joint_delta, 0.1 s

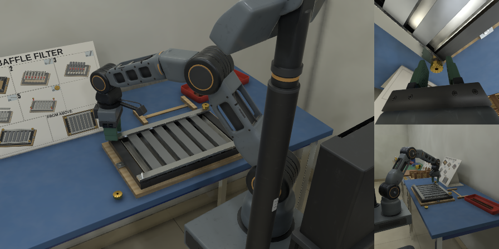R joints -25 31 83 0 66 155, 524 221 49, -1 0 -100, -77 63 0, 40. Torso joints 394. Base. Camera -436 638 766, 67 -49 -56, -59 -81 1

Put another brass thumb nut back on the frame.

R499488487500524489500 B500500500
